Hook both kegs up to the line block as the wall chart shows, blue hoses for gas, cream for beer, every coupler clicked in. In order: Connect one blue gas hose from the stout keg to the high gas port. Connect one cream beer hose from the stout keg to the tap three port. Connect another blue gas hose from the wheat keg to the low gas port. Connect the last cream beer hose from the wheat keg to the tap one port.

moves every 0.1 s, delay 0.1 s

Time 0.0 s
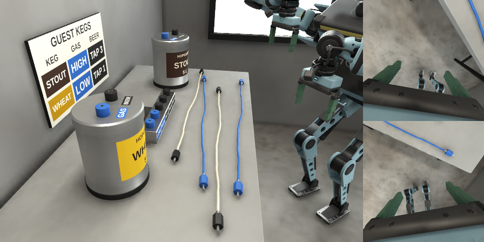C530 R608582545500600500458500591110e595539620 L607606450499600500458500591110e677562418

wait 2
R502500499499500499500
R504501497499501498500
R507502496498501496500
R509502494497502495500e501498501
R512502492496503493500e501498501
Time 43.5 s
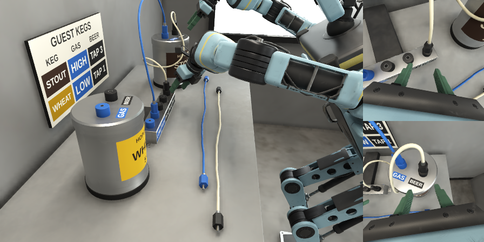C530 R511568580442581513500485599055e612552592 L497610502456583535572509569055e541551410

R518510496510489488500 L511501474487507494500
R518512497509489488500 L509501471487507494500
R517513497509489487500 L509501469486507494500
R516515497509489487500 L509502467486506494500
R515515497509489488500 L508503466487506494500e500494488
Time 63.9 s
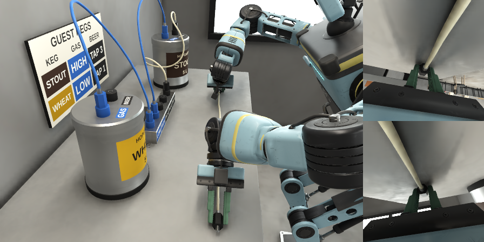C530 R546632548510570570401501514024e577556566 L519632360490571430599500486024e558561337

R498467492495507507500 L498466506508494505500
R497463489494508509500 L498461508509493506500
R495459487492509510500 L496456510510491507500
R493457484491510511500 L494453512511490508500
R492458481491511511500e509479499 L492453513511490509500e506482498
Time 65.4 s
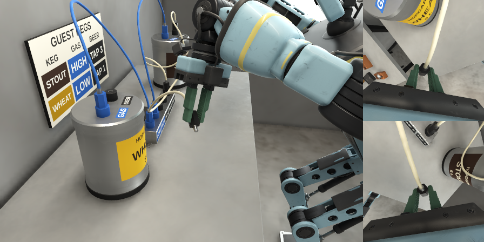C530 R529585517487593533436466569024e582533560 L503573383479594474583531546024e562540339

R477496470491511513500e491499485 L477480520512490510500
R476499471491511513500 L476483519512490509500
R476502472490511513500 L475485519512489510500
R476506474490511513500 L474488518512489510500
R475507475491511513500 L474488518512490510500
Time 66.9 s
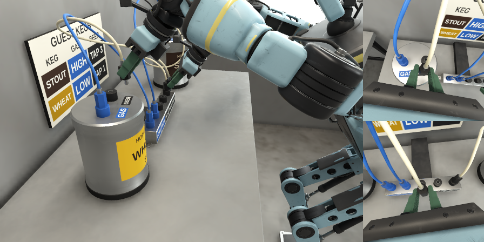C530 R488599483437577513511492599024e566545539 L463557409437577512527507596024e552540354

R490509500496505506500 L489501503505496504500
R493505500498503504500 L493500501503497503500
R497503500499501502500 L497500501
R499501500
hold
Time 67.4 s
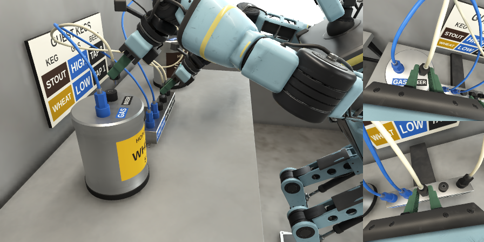C530 R483604483431571514519500598024e564549538 L457558411431571513519500598024e550542355

hold
hold
hold
R497503500 L497502502
R493507501 L493505503
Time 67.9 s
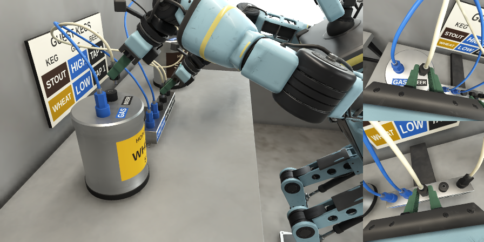C530 R483604483431571513519500598024e564550538 L457558411431571513519500598024e550542355

R491511501 L490509504
R491512501 L490510505501500501500
R494511500 L493509504
R497510500 L497509502
R499509500 L499509500
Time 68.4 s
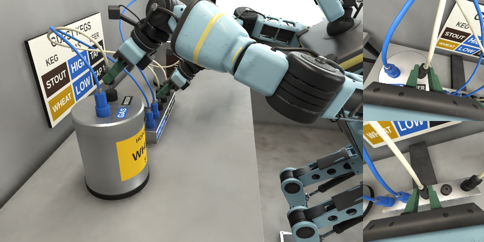C530 R479609483431571513519500598024e563553536 L453562413431571514519499598024e548545357

R499508501 L499508500
R500506500e500499499 L500506500
R500506500 L499506500
L499506500
hold
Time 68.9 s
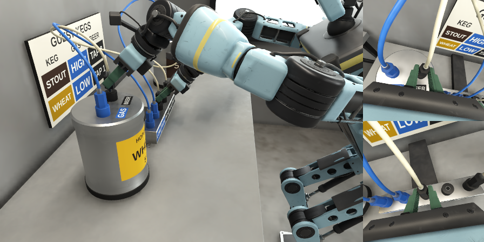C530 R479612483430570513519500598024e562554536 L453565413430570514519499598024e548546357

hold
hold
hold
hold
hold
R500506500 L499507500499500499500
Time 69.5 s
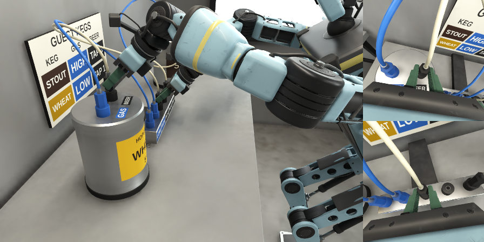C530 R479612483431571513519500598024e562555536 L453566413430570514519499598024e548546357

R500510500500500499500 L499511500499500498500
R500513500500500498500 L499514500
R499516500500500497500 L499517500500500497500
R499517500499500496500 L499518501499500496500e499501502
R500514501 L499515501
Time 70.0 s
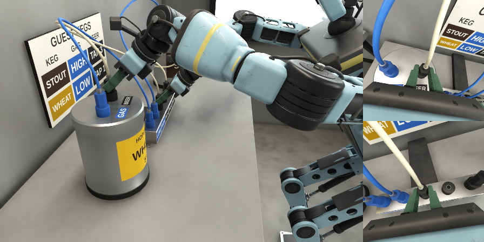C530 R479614483431571514519500598024e562556535 L453567413430570514519499598024e548547356

hold
R499515500
hold
hold
hold
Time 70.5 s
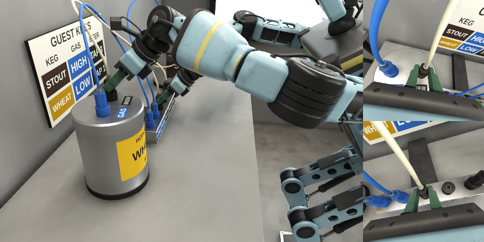C530 R479614483430571513519500598024e562557535 L453567413430570514519499598024e548547356

hold
hold
hold
hold
hold
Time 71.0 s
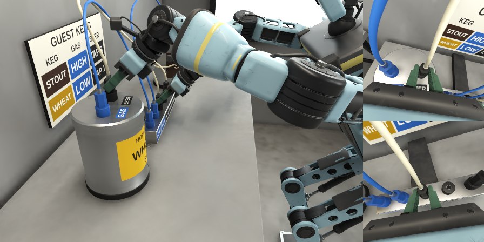C530 R479614483430571513519500598024e562557535 L453567413430570514519499598024e548547356

hold
hold
hold
hold
hold
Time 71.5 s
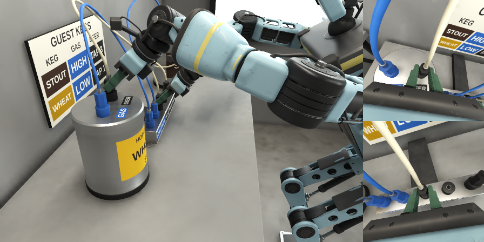C530 R479614483430571513519500598024e562557535 L453567413430570514519499598024e548547356

hold
R500508500500500498500 L499508501499500497500
R500502500500500499500 L499502500500500498500
R500499500 L499499500500500499500
R500497500 L499497500
R500497500500500500500
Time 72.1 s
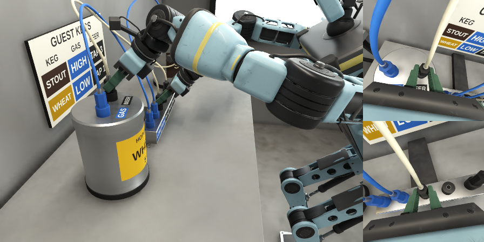C530 R479614483431571513519500598024e562556536 L453567413431571514519499598024e548546356

hold
R500498500 L500498500
R500500500 L500500500
hold
hold
R501500500500500500521 L500500500500500500521
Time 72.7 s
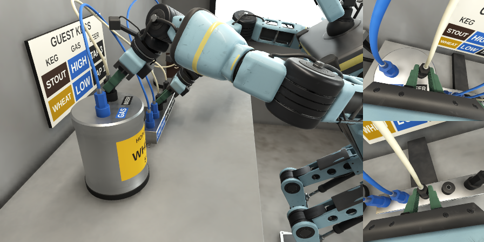C530 R479614483431571513519500598024e562557536 L453567413431571514519499598024e548546356

R502500500 L501500500
R505500499 L504499500
R508499499e501493502 L508499499
R514497497 L514497497
R521495496 L521495496
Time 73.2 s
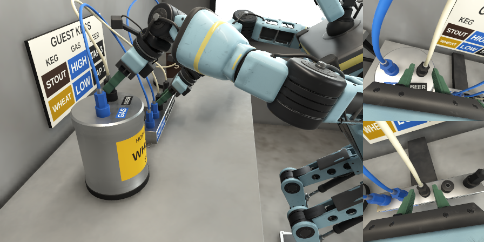C530 R481614483431571513519500598045e562555536 L454567413431571514519499598045e549546355

R531493495 L530492495e514494480
R538491493 L538491493e518493476
R543489491 L544489492
R545489492 L545489492
R540491493e505486504 L540490493
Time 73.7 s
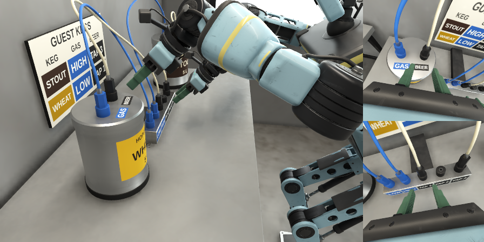C530 R498609479431571513519500598045e565549541 L472562409430570514519499598045e557544344

R533493494 L533493494e512504485
R524495495 L523495496e507506490
R515497497 L515498497
R507498499 L507498499
hold
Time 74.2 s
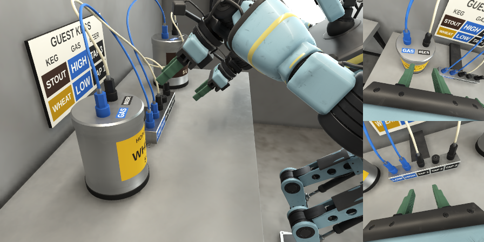C530 R513606476431571513519500598045e567544542 L487559406430570514519499598045e563546336

hold
hold
hold
hold
hold
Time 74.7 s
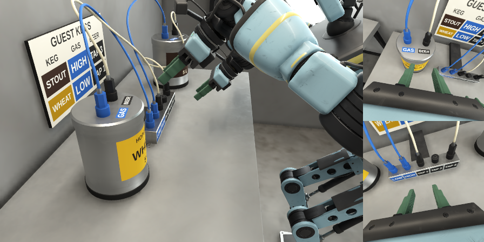C530 R514605476431571513519500598045e567544542 L488558406431571514519499598045e563545336

hold
hold
hold
hold
hold
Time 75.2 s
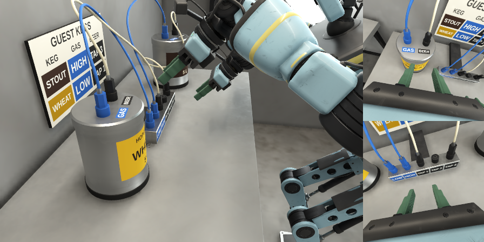C530 R514605476431571513519500598045e567544542 L488558406431571514519499598045e563545336

done
